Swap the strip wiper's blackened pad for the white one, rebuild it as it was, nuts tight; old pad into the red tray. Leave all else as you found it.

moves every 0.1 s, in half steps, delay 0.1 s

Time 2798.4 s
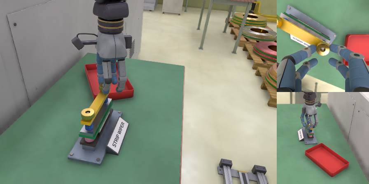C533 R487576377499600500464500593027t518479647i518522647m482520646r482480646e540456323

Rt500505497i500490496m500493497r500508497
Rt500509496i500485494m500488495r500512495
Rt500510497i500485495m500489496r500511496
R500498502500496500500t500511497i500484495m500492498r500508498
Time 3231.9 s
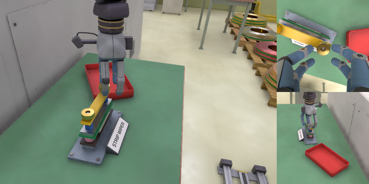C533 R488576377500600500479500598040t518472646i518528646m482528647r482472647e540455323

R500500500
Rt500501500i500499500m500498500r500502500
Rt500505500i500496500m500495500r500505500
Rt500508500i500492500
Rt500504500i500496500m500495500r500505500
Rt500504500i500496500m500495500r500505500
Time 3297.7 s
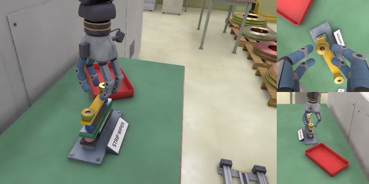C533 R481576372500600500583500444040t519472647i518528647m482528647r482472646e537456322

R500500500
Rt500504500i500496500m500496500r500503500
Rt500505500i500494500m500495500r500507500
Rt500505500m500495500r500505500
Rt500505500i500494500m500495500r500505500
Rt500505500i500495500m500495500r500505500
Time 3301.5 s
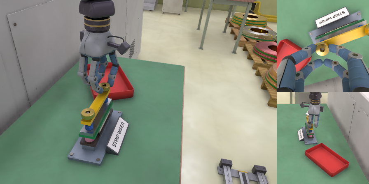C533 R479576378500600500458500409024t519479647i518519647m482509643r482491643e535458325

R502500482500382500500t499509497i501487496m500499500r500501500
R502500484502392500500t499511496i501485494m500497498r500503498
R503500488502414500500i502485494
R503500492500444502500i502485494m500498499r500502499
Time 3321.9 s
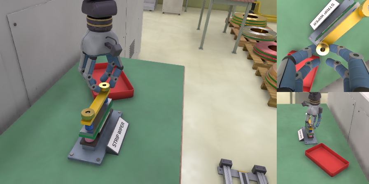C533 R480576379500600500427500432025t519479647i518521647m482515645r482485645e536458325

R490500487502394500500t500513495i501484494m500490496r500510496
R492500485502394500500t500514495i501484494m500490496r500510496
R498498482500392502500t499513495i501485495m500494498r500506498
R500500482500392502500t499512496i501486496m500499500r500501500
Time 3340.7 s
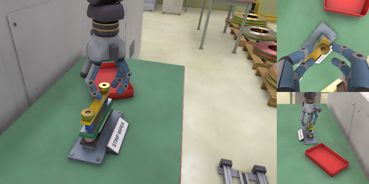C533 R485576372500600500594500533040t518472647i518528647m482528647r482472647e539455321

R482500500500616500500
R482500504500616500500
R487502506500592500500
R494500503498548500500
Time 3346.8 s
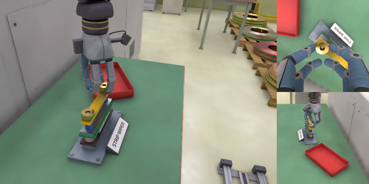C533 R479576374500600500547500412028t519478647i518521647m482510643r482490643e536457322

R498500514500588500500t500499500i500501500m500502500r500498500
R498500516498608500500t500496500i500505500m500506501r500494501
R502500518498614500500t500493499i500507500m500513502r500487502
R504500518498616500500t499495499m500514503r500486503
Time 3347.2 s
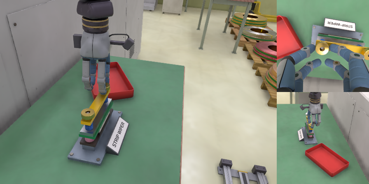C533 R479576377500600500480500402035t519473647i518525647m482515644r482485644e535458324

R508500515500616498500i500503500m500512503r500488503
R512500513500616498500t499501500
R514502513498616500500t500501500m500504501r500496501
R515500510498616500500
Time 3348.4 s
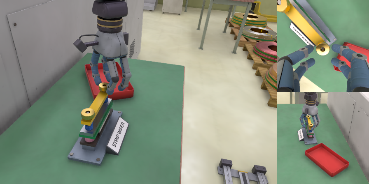C533 R487576378499600500452500588040t518472647i518528647m482528647r482473647e540456324

R503500494500548498500
R500500498500514500500
hold
hold
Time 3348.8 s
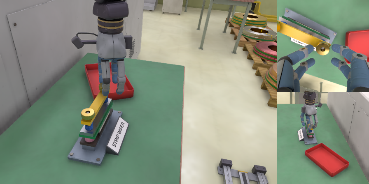C533 R488576377500600500472500596040t518472647i518528647m482528647r482473647e540455323

Rt500503500i500496500m500497500r500503500
Rt500507500i500494500m500495500r500505500
Rt500505500
Rt500505500i500494500m500495500r500505500
Rt500505500i500495500m500495500r500505500
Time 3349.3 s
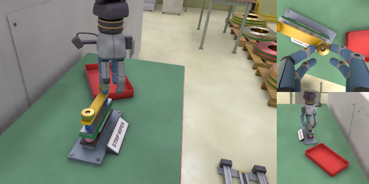C533 R488576377500600500472500596029t518478647i518523647m482523647r482477647e540455323

Rt500504500i500499500m500495500r500505500
Rt500503499i500493498m500495499r500505499
Rt500507497i500487495m500491496r500509496
Rt500511495i500481492m500486494r500513494
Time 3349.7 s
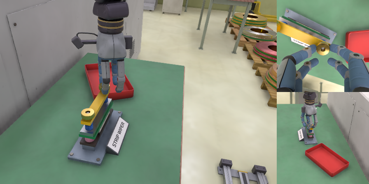C533 R488576377500600500472500596026t518480647i518521647m482517645r482484645e540455323

Ri500482493m500489495
R500500500500494500500t500512496i500481493m500492497r500508497
R500500502500486500500
R498500504500468500500i500481494m500498500r500503500
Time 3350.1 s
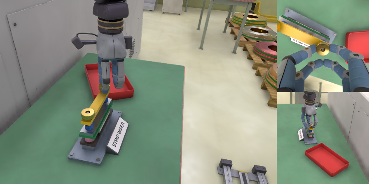C533 R487576377500600500468500595024t519480646i518521646m482507641r482493641e540456323

R497500506500450500500m500498500
R495500509500428500500
R493500511500410500500
R489500511500400500500t499510497i500484495m500499500r500499500
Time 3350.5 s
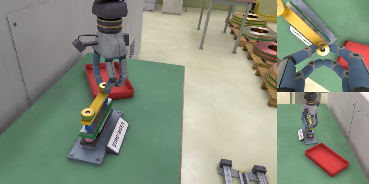C533 R486576379500600500429500571024t519481646i518520647m482507642r482494642e539456325

R485500508500396500500t499509497i500486495m500501500
R485498508502394500500t499508498i500487496m500502501r500497501
R487498506502394502500t499507498i500489497m500503502r500497502
R484500502502394502500i501490497m500504502r500496502
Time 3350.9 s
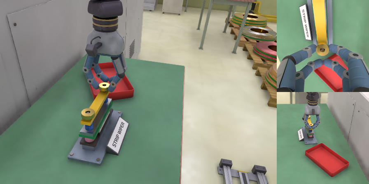C533 R483576380500600500400500506024t519480647i518520647m482509643r482491643e537458325

R484500500502394500500t499506498i501492497m500504501
R483500496502394500500t499506498i501493498m500504501r500496501
R487500491500394500500t499505498i501493498m500504501
R487500491500394502500t499507498i501492498m500501500r500499500
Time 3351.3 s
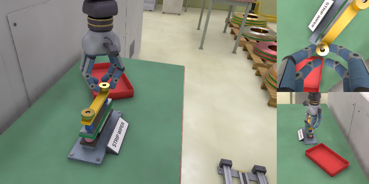C533 R481576379500600500422500437025t519479647i518520647m482513645r482487644e536458326

R488500485500394500500t499509497i501488496m500496499r500503499
R492498485502394500500t499512496i501484495m500492497r500507497
R492500485502396500500i501484494r500507497
R498498484500396502500i501486495m500496498r500504498
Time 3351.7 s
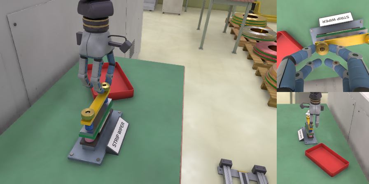C533 R479576377500600500476500403024t519479647i518520647m482509643r482491643e535458325

R498500484500394502500t500510496i501488496m500501500r500500501
R502500486500404500500t500509497i501489496m500503501r500497501
R505500487502420500500t500508497i501491497m500504501r500496501
R505500491500446500500i501490497m500503501r500497501
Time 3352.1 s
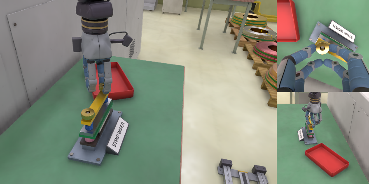C533 R479576373500600500548500412025t519479647i518520647m482509643r482491643e536457322

R504500498500474500500t499510497i501489496m500500501r500500501
Rt499511496i501487496m500497499r500503499
Rt499513495i501483494m500494497r500506497
Rt500512496i501484495m500496498r500505498
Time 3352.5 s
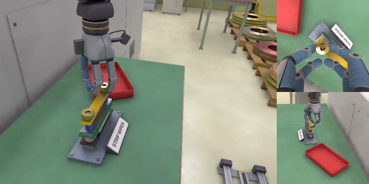C533 R480576373500600500558500418024t519480646i518520647m482509643r482491643e536457322

R500500500500502500500t500506498i501492498m500499500r500501500
R500500500500508500500t500499500i500500501m500503502r500497502
R498500502500520500500i500501500
R498500504500536500500t500499500m500503501r500496501
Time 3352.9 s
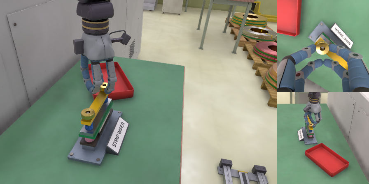C533 R480576373500600500555500416026t519478647i518521647m482509643r482492643e536457322

R497500508500560500500i500501499m500503500
R497500512500586500500t500499500i500501500m500503500r500497500
R498500516498606500500t500496500i500505500m500506501r500494501
R500500518498614500500t500492500i500507500m500513502r500486502
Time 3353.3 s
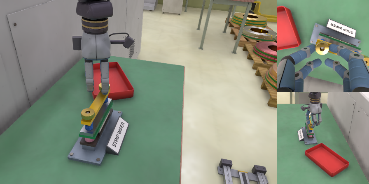C533 R479576376500600500500500400030t519476647i518523647m482513644r482488644e535458324

R504500518498614500500t500494500i500506500m500514503r500486503
R508500515500614500500t500498500m500511502r500489502
R512500513500614500500m500507501r500494501
R513500511498614498500
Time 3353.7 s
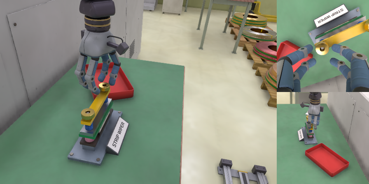C533 R480576379500600500435500424041t519471647i518528647m482525646r482475646e536458325

R515500508498614500500r500498500
R517502506500614500500
R518500502500616500500
R518500500498616500500
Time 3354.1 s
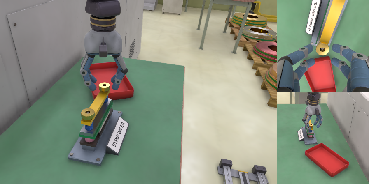C533 R484576380500600500400500503041t519471647i518528647m482528646r482472646e537458325

R516500496498614500500
R515500492498614500500
R513500488500614498500
R511500487500614500500
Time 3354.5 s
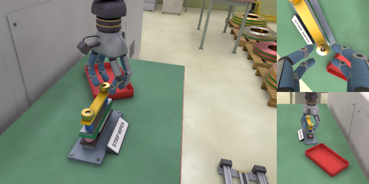C533 R486576379500600500426500567041t519471647i518528647m482528646r482472646e539457325

R506502483498614500500
R506500483498616500500
R500500484498614498500
R498500482500614500500
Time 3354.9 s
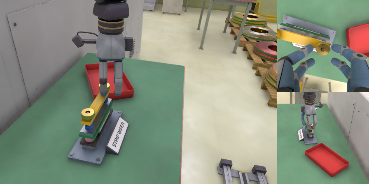C533 R488576376500600500507500600041t519471647i518528647m482528646r482472646e540455323

R494500483500614500500
R492500485500616500500
R486500487498616500500
R487500489498614500500
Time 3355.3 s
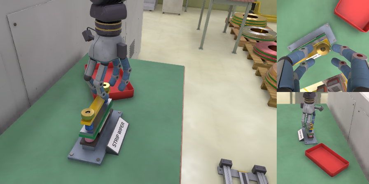C533 R486576372500600500577500564041t519471647i518528647m482528646r482472646e540455321

R485500494498614500500
R483500496498614500500
R482500498500614500500
R482500502500614498500
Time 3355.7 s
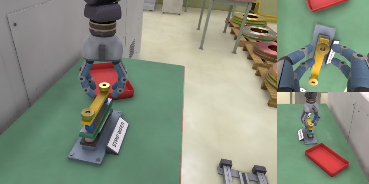C533 R483576371499600500600501500041t519471647i518528647m482528646r482472646e539455321

R486500504498592498500
R492500503498550500500
hold
hold
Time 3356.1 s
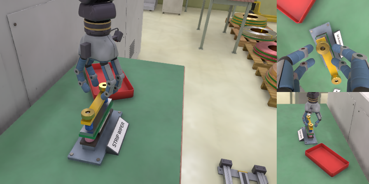C533 R481576372500600500586500450041t519471647i518528647m482528646r482472646e537456322

hold
Rt500504499i500496499m500497500r500503500
Rt500506499i500494499m500494500r500505500
Rt500505500i500495500m500491500
Rt500504500i500496500m500496500r500505500
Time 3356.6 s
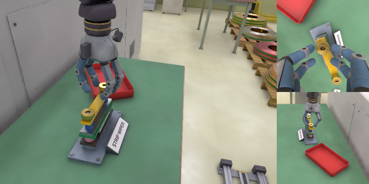C533 R481576372500600500587500450032t519476646i518524646m482523646r482476646e537456322

Rt500504500i500496500m500496500r500505500
Rt500505500i500495500m500497500r500505500
Rt500502499i500497499m500497499r500503499
Rt500505498i500491497m500491497r500508497
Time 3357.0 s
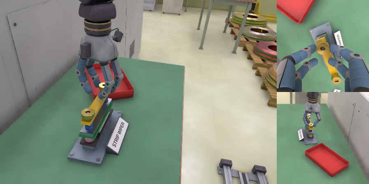C533 R481576372500600500587500450026t519479647i518522647m482519646r482481646e537456322

Rt500509496i500485494m500486495r500513495
Rt500511496i500484494m500487495r500513495
R502500500500494500500t500511497i500483495m500490497
R502500500502486500500t500512497i500483495r500505499
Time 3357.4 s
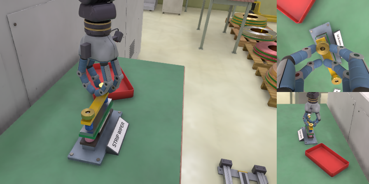C533 R481576372500600500587500451024t519480646i518520646m482506642r482493642e537456322

R506500497502470500500
R508500497500450500500
R512500499500426500500t499510497i500485495m500499500r500502500
R514500498500402500500t499509497i500488496m500501500r500499500
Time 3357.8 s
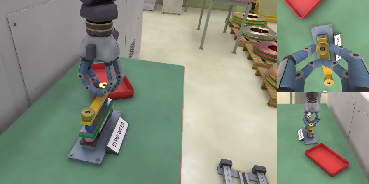C533 R483576371500600500598500482024t520480647i518520646m482506642r482493643e538455321

R516500500500388500500t499507498i500490497m500503501r500497501
R516500502500384500500t499506498i500492498m500505502r500495502
R515500510502382502500t499504499i500493498m500505502r500495502
R514500513502382502500
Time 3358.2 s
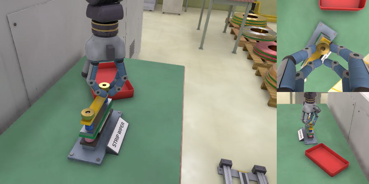C533 R486576372500600500587500549025t519480647i518521647m482509644r482490644e539455321

R512500515502382500500
R508500515500382500500t500505498
R504500518500382500500i500491498m500499500r500500499
R500500518500384500500t500507498i500489497m500497499r500503499
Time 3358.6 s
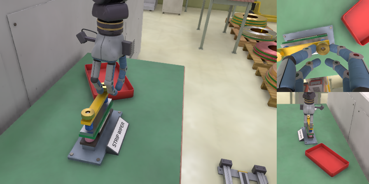C533 R488576375500600500524500597025t519480647i518521647m482512644r482487645e540455322

R498500516502384500500t500509497i500487496m500495498r500505498
R496500517502382500500
R492498515502382500500
R491500513500382500500m500499500r500501500
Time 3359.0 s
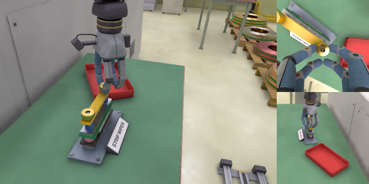C533 R486576378500600500437500578024t520480647i518520647m482507643r482492643e539456324

R487500512500384500500t499507498i500489497m500501501r500499501
R485500508500382500500i500490497m500502501r500497501
R483498506502382502500t499506498i501491497m500503501r500497501
R482500500502382502500t499505499i501493498m500504502r500496502
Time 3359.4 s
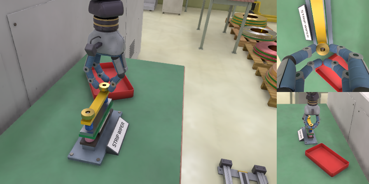C533 R484576380500600500400500508024t519480647i518520647m482509644r482490644e537458326

R482500498502382500500m500504502r500496502
R483500494502382500500i501494499m500502501r500498501
R485500490500384500500i501494498m500502500r500499500
R486498487500384502500t499505498i501495499m500502500r500498500
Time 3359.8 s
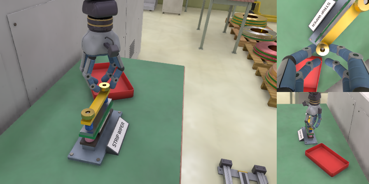C533 R480576379500600500426500433025t519479647i518521647m482512645r482487645e536458325

R488500485500382500500t499504499i501495499
R492498483502382502500i501496499m500502501r500497501
R496500482502384500500t500506498i501494498m500499500r500501500
R502500482502384500500t500507497i501492497m500497499r500503499
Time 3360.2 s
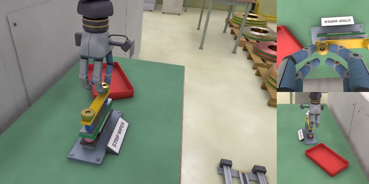C533 R479576376500600500489500401026t518478648i518520647m482514646r482485646e535458324

R502502484500394500500t500507498i501493498m500497499r500503499
R505500487500416500500i501493498m500499499
R503500492500446500500t499509497i501490497m500497499r500504499
R502500496500474500500i501490497m500497499
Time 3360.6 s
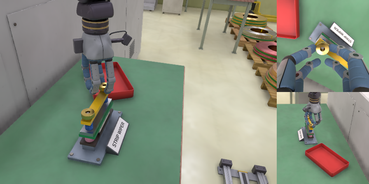C533 R480576373500600500555500417025t519479647i518520647m482511644r482488645e536457322

Ri501491497m500498499r500502499
Rt500507498i501492498m500501500r500499500
Rt500506498i501494498m500503501r500497501
R500500500500504500500t500503499i501497499m500501500r500499500
R500500500500508500500t499500500i500499500m500499500r500501500
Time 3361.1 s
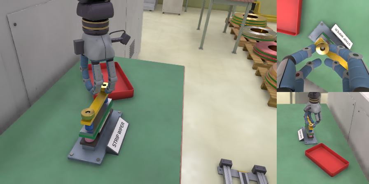C533 R480576373500600500557500418025t519479647i518520647m482511644r482488645e536457322

R498500502500520500500i500501500m500499500
R496500504500536500500t500499500r500500499
R497500508500560500500i500501500m500501500r500499500
R497500512500586500500t500499500i500501500m500502500r500498500
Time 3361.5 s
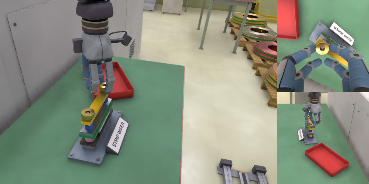C533 R479576374500600500535500406029t519477647i518522647m482510644r482489644e536457323

R498500516498604500500t500496499i500505500m500506500r500494501
R500500516498612500500t500492499i500508500m500514502r500486502
R504500518500614500500t500494500i500506500m500514502r500486502
R508500515500614500500t500498500i500503500m500512502r500489502
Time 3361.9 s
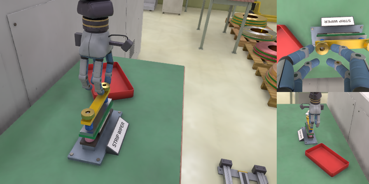C533 R479576377500600500461500408041t519471647i518528647m482521646r482479646e535458325

R512500515498614500500t500501500r500494501
R514500513498614500500
R515502508498614500500m500502500r500498500
R517500504500614498500
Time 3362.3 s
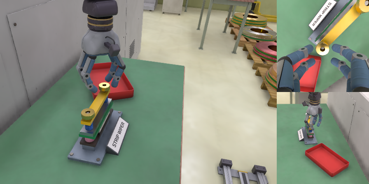C533 R482576380499600500407499463041t519471647i518528647m482527646r482473647e536458326

R518500502500614498500
R516500500500614500500
R516500496498614500500
R515500492498614500500
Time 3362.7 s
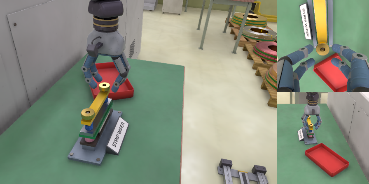C533 R485576380500600500409500541041t519471647i518528647m482528646r482472647e538457325

R513500488500614500500
R511500487500614500500
R507500489500590500500
R505500493498548500500
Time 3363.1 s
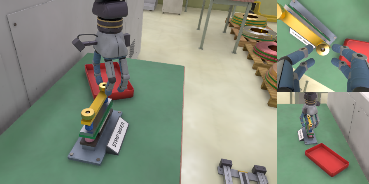C533 R487576378500600500456500590041t519471647i518528647m482528646r482472647e540456324

hold
R500500500
hold
Rt500503500i500495499m500497500r500503500
Rt500507500i500494499m500493500r500507500
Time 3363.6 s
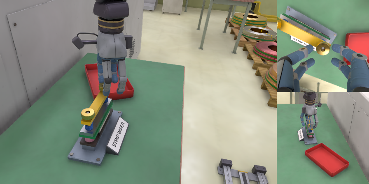C533 R488576377500600500467500594040t519472647i518528647m482528646r482472647e540456324

Rt500507500i500494500m500490500r500505500
Ri500495500m500495500r500505500
Rt500505500i500496500m500495500r500505500
Rt500502499i500497499m500498499r500502499
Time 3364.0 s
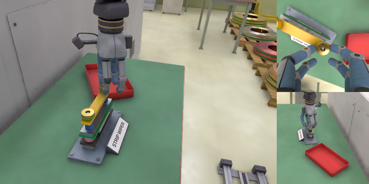C533 R488576377500600500467500594028t519478647i518523647m482520646r482478647e540456324

Rt500505498i500492497m500492497r500507497
Rt500509497i500486496m500488496r500511496
R500500500500496500500t500510497i500485495m500488496r500512496
R500500502500486500500t500511497i500484495m500491497r500509497
